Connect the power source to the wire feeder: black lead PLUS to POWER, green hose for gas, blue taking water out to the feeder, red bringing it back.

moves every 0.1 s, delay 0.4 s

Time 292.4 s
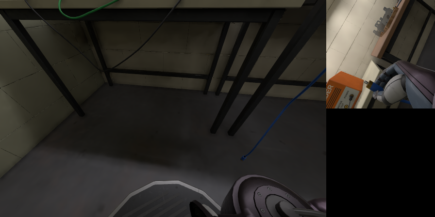C542 R600476317438483577573524564010t511528604i519550606m505551605r492536547l482535543e604535231 E476543

hold
R499498501
R499495501e500496501
R498491500e500492500
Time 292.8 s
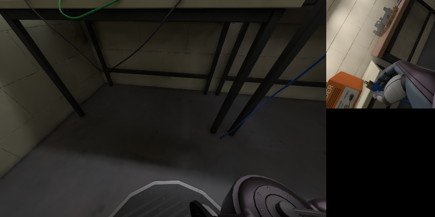C542 R600476317438483577573524564010t511527604i520550606m505551605r492536547l482535543e604535231 E476543

R498487500e500488500
R499484500e501485500
R499481501e501482500
R499478501t504523491m500490496e501479500
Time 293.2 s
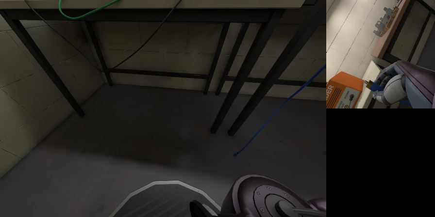C542 R600476318438483577573524564010t512527604i521549605m504550604r492536547l482535543e604534231 E476543

R499475501e500476501
R499472500e500474502
R498471500e500473502
R498473500e500475501
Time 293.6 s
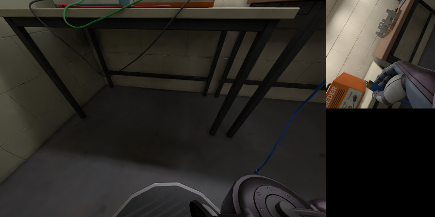C542 R600476317438483577573524564010t512527604i521549605m504550604r492536547l482535543e604536231 E476543

R499474500e500476501
R499478501e500479500
R499479501e500479500
R499479501e500480500
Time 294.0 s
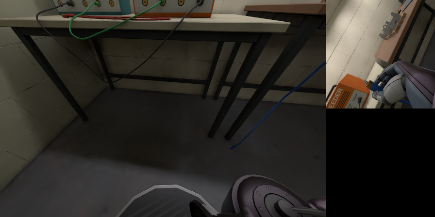C542 R600475317438483577573524564010t512527604i521549605m504551605r492536547l482535543e604533231 E476543

R499479500t505523491i497487495e500481500
R498480500e500481501
R498481500e501483500
R499479501e501480501
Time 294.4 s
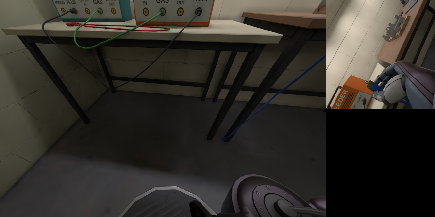C542 R600475318438483577573524564010t512527604i521549605m504551605r492536547l482535543e604534231 E476543

R499477501e500478501
R499480500e500481500
R498481500e500482500
R499480501e501481500
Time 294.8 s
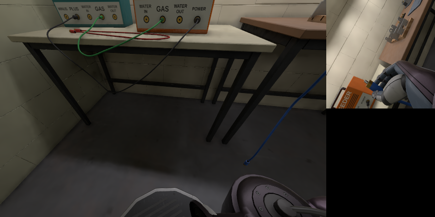C542 R600474317438483577573524564010t512527605i520550606m504550605r492536547l482535543e604534231 E476543

R498479501e501480500
R498478500e501479500
R499476500e500477500
R499477500e500478501
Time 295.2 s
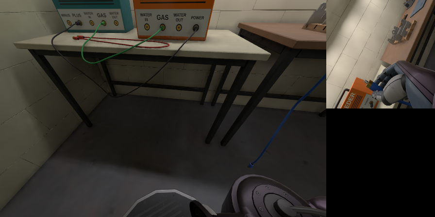C542 R600474317438483577573524564010t512527605i520550606m504550605r492536547l482535543e604534231 E476543

R499478501e500480501
R498479501e500480501
R498480501e500481500
R498480500e500482500
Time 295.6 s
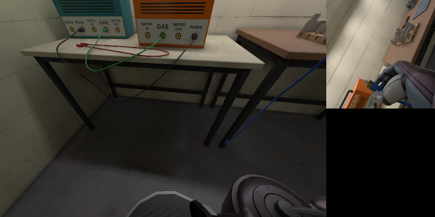C542 R600475317438483577573524564010t512527605i520550606m504550605r492536547l482535543e604534231 E476543

R499482500e501483500
R499479501e501480501
R499478501e501478500
R498475500e500476501
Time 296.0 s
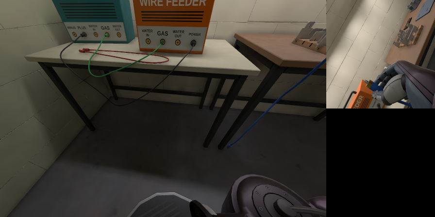C542 R600474317438483577573524564010t512527605i520550606m504550605r492536547l482535543e604534231 E476543

R498476500e500478501
R498479501e500480501
R498481501e500482500
R499482501e501483500
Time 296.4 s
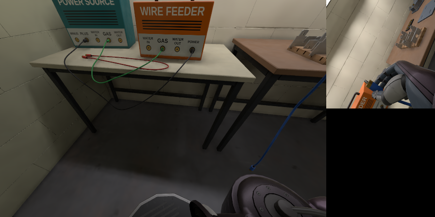C542 R600475317438483577573524564010t512527605i520550606m504550605r492536547l482535543e604535231 E476543

R498479500e501480500
R498477501e500478500
R498478500e500479500
R499481500e501482500
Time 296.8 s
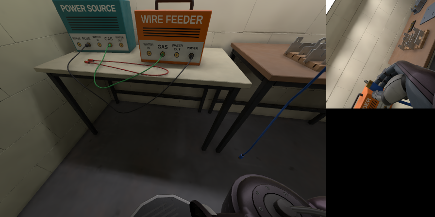C542 R600474317438483577573524564010t512527605i520550606m504550605r492536547l482535543e604534231 E476543

R499485500e501485499
R498489501e501489499
R498493501
R498496501
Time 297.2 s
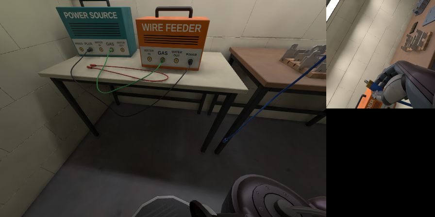C542 R600475317438483577573524564010t512527605i520550606m504550605r492536547l482535543e604534231 E476543

hold
hold
hold
hold
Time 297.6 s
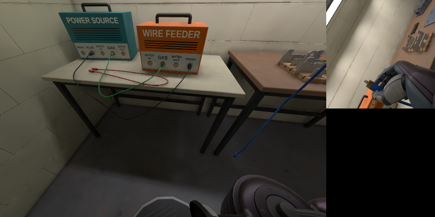C542 R600477317438483577573524564010t512527605i520550606m504550605r492536547l482535543e604535231 E476543

R499496501e500497500
R499493501e500494500
R498489500e500490500
R498486500e501487501
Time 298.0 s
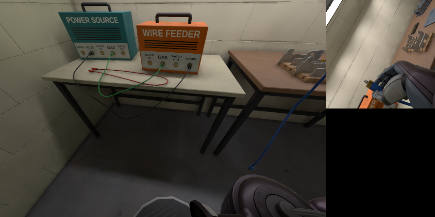C542 R600476317438483577573524564010t512527605i520550606m504550605r492536547l482535543e604535231 E476543

R498482500e501483501
R498479501e500480501
R498476501e500478502
R498473501e500475502
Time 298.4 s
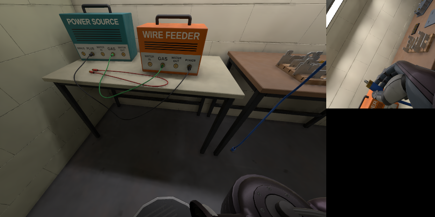C542 R600476317438483577573524564010t512527605i520550606m504550605r492536547l482535543e604535231 E476543

R498473500e500475501
R498475500e500477501
R499477500e500478501
R498478501e500479501
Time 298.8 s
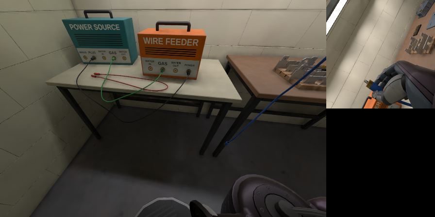C542 R600475317438483577573524564010t512527605i520550606m504550605r492536547l482535543e604535231 E476543

R498479501e500480501
R498480501e501482501
R499479501e501480501
R498477501e501478500
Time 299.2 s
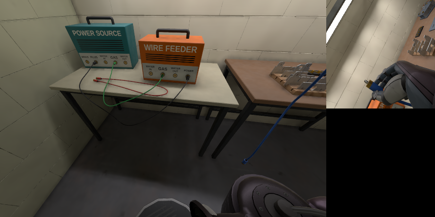C542 R600475317438483577573524564010t512527605i520550606m504550605r492536547l482535543e603534231 E476543

R498476500e500477500
R498477500e500478500
R498479501e500480501
R498481501e501482501
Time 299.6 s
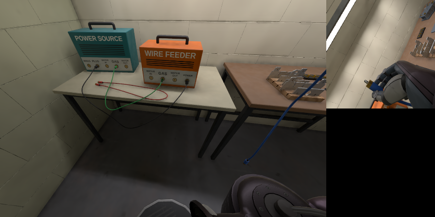C542 R600475317438483577573524564010t512527605i520550606m504550605r492536547l482535543e603534232 E476543

R498478501e501480501
R498476500e500477501
R498478500e500479501
R498480501e500481501
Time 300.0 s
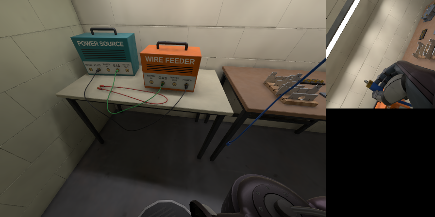C542 R600475317438483577573524564010t512527605i520550606m504550605r492536547l482535543e603533231 E476543

R498481501e501482501
R498479501e501480501
R498476501e500477501
R498479501e500480500
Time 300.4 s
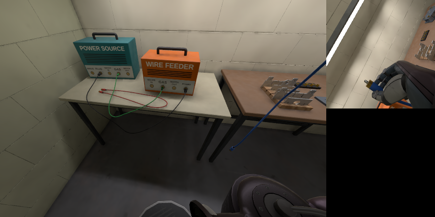C542 R600474317438483577573524564010t512527605i520550606m504550605r492536547l482535543e603534231 E476543

R498480500e500481500
R498480500e501482500
R498478501e501480501
R498476501e500477501
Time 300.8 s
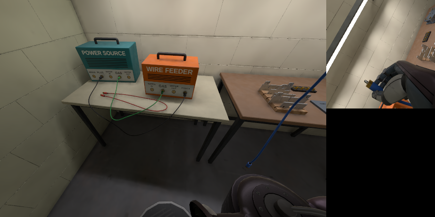C542 R600474317438483577573524564010t512527605i520550606m504550605r492536547l482535543e603534232 E476543

R498477501e500479501
R498480500e500481500
R498481501e501482501
R498479501e501480501
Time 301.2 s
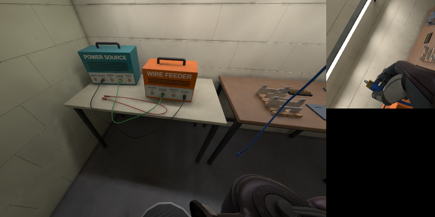C542 R600475317438483577573524564010t512527605i520550606m504550605r492536547l482535543e603535231 E476543

R498476501e500477501
R497478500e500479500
R497479500e500480501
R498480501e501482501
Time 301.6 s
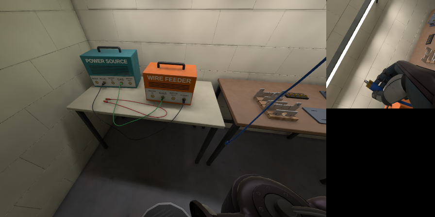C542 R600475317438483577573524564010t512527605i520550606m504550605r492536547l482535543e603534231 E476543

R498479501e501480501
R498480501e501480500
R498482501e501482499
R498486501e501486499
